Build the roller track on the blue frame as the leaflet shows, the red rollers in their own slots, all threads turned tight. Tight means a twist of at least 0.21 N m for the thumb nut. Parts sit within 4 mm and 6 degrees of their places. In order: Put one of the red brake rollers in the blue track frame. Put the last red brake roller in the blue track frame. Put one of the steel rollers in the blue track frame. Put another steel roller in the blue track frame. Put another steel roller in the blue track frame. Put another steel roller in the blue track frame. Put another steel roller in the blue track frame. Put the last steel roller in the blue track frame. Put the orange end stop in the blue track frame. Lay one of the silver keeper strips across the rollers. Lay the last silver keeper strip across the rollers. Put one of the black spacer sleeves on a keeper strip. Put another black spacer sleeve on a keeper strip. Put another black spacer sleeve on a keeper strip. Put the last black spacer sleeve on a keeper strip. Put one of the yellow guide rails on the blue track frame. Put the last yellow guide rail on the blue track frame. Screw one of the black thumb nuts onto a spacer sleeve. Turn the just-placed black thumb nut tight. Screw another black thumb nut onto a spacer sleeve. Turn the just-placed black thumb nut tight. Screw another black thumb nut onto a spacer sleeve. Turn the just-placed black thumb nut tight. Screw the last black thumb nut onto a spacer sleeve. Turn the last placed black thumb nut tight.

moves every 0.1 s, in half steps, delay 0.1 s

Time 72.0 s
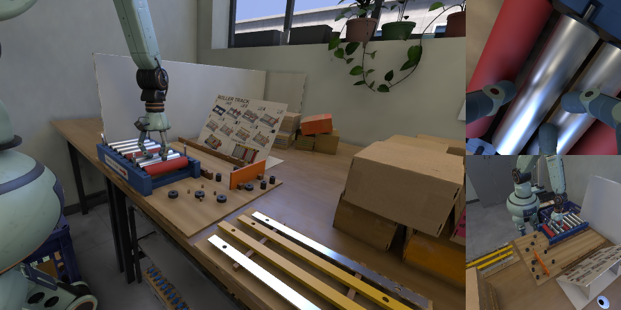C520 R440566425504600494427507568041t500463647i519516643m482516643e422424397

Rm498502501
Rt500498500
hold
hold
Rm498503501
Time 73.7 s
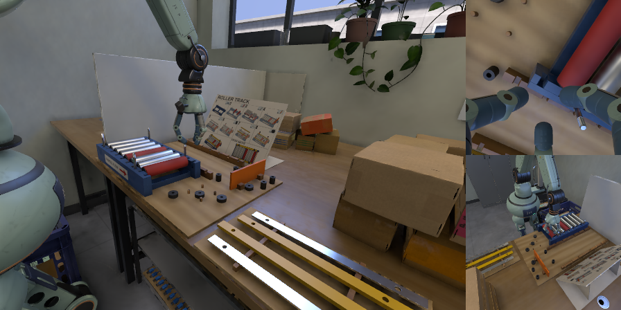C520 R476549424501600496426504568033t500476646i522513646m479512646e434422386

R608502495503502500500t500501500i499499500m502499500
R608500495503502500500t500503499i496497499m505497498
R609500494503500500500t500496501i503501502m497502502
R609502494503500500500
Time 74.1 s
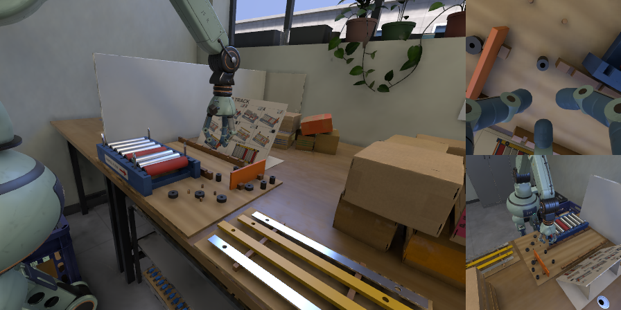C520 R500549423500600498427502568025t500480645i518510645m483510645e445431385

R598514495503500500500
R581534494503500500500t500498501i501501501
R554546496
R526544500
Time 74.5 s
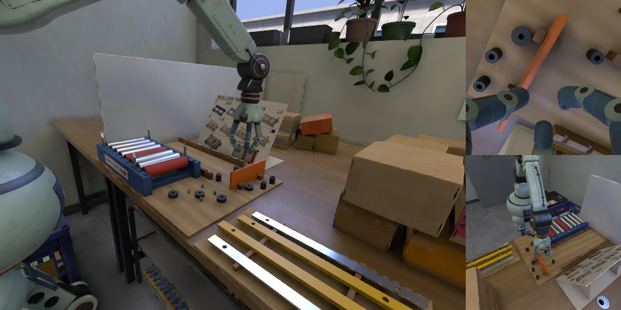C520 R517555421499600499427500568032t500476647i521512647m480512647e456444385

R507530501
hold
hold
R499500502
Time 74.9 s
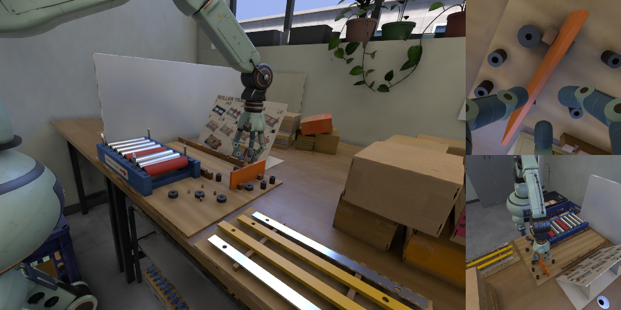C520 R518559421500600500427500568032t500476647i521512647m480512647e458447385

hold
hold
R504514498
R508530499500498500500
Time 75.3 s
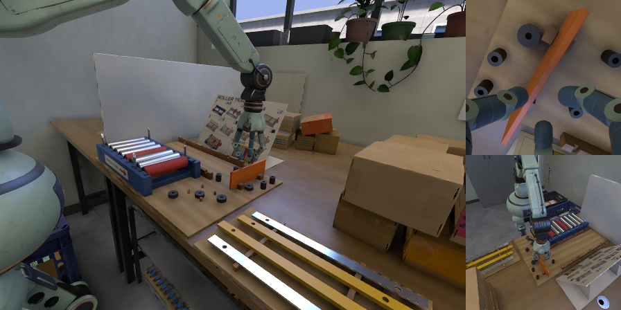C520 R518560421500600500427500568032t500476647i521512647m480512647e458447385

R508542499
R506544499
R502538501
R500532500t500506500i494497500m505497500
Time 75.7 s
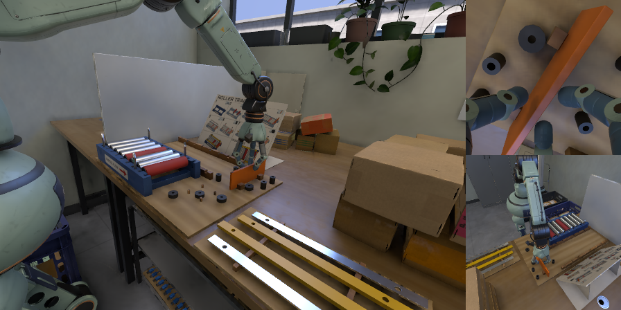C520 R520569421500600500426500568032t500476647i521512647m480512647e461454387

R497518500t500505499i497499499m502498499
R496506502t500507497i491495496m509495496
Rt500505500i495497500m504497500
Rt500503501i498498501m502499501
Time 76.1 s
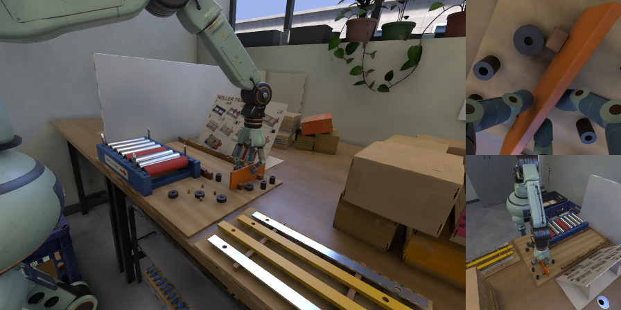C520 R519572422500600500426500568017t500483645i514508645m486508645e461455387

Ri499499502m501500502
Rt500504500i497498500m503498500
Rt500504500m504498500
Rt500506497i492496496m507496496
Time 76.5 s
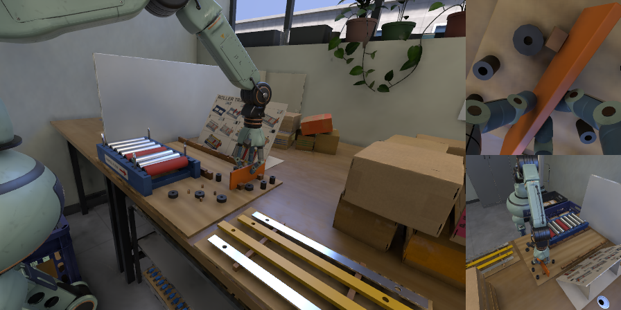C520 R519572422500600500426500568013t500486647i512507647m487507647e461455387

Rt500511494i486492491m513492492
Rt500514492i483490489m516490489
R502496501i488490491m512491491
R500482500t500515492i489490492m511490492
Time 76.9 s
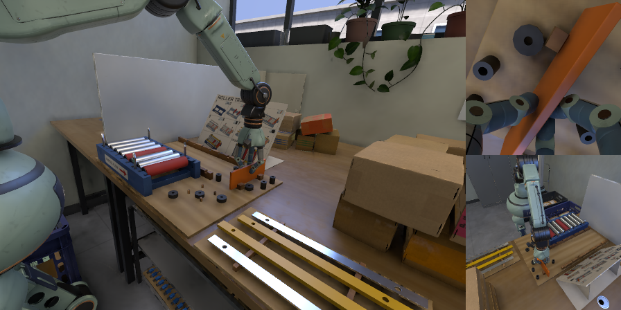C520 R519572422500600500426500568004t500487646i506506643m493506643e461455387

R500464500t500516491
R498440499i490489492
R493420499
R469418494
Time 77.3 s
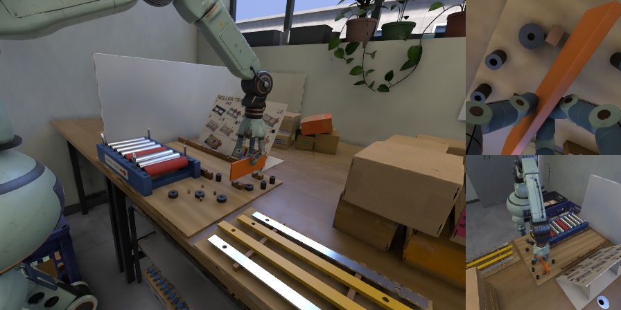C520 R519559422501600500426501568004t500487646i506506643m494506643e457446385

R442430490
R417458486i491489493m510489493
R402484482
R398496481
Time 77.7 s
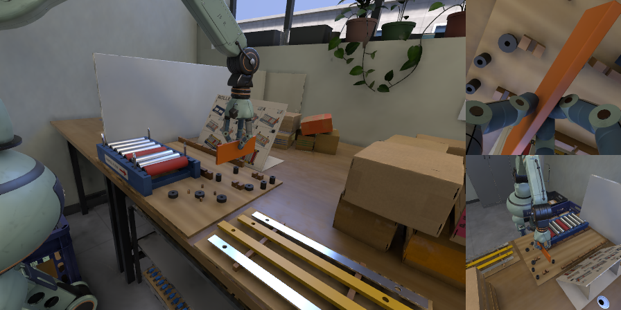C520 R502550419501600500426501568004t500487646i506505644m494505644e447431382

R396498480i491488493m509489493
R395500482
R394500480t500515492i493488493m507489493
R396498480
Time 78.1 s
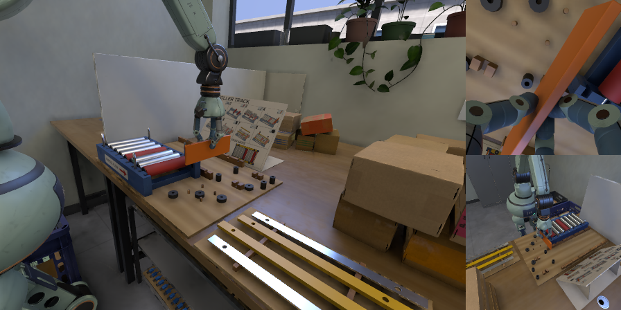C520 R479550415501600500426501568004t500487646i506505644m493505644e435420380

R398498481i494489494m506490494
R405500482
R415504485t500515492i495490495m505490495
R445514490i496490495
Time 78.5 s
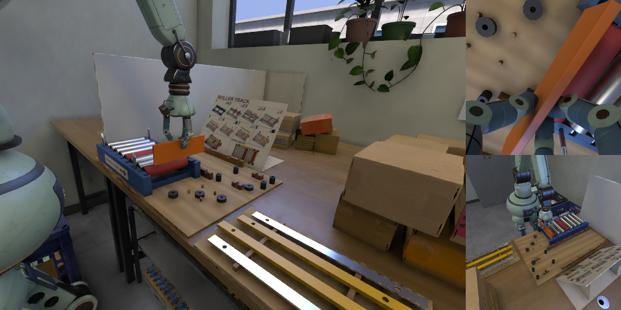C520 R459550411501600500426501568004t500486646i506505644m493505644e426413379

R474522495m504490495
R491516498
hold
Ri497490496m504490496
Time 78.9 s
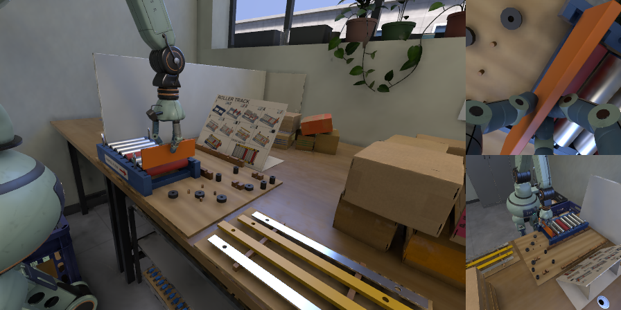C520 R455553410500600500426500568004t500486646i506505644m493505644e426414380

hold
R500500500499500502500
R501502498495500503500
R504506498488500506500
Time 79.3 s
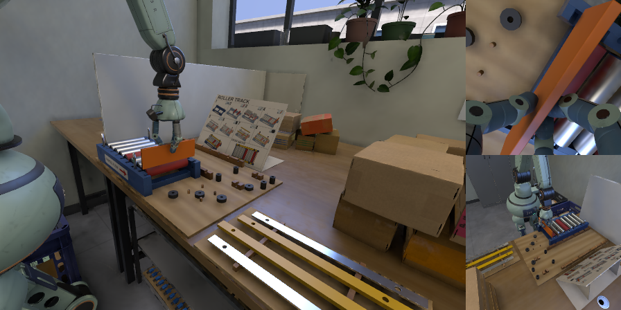C520 R455553410499600499426500568004t500486646i506505644m493505644e426414380

R503510500488500506500i498490497m503490496
R503512500489500504500
R503512500
R503512502i499490496m502490496
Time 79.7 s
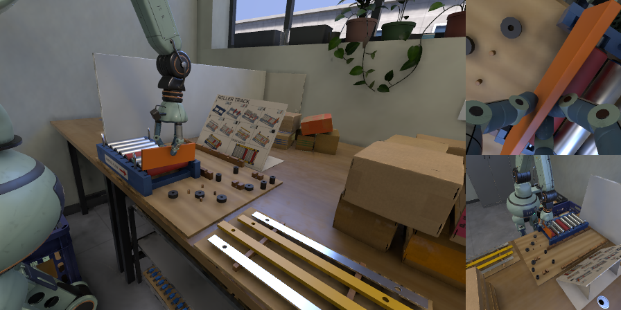C520 R456556410496599490426503567004t500486646i507505644m493505644e429418384

R505510507t500514492i499491497m502491497
R508506509m501491497
R505508507504500498500
R500512500505500497500
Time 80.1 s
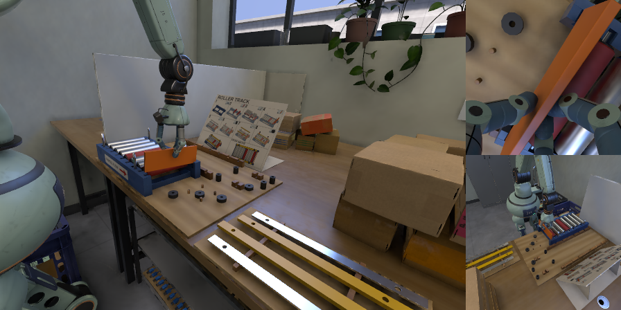C520 R457558411496600492426503568004t500486646i507504644m493505644e430420385

R497514498504500495500t500516491i498490496m503490496
R497516498504500495500
R495518496505500497500
R497516495505500497500t500513493i498492497m503494497
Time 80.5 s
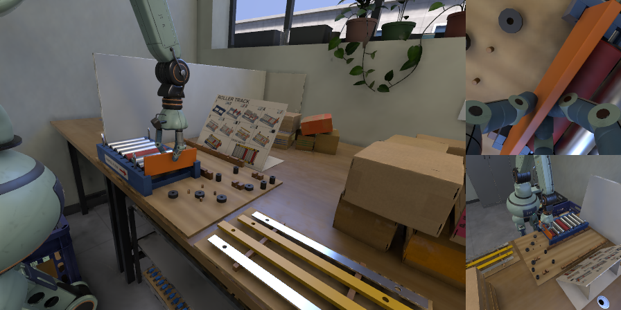C520 R456561411499600495427503568004t500486646i507504644m493504644e431421386

R498510496t500504498i499497499m501497499
Rt500499500i501501500m499501500
Rt500497500i503502500m497502500
R500498500t500496499i505503500m495503500
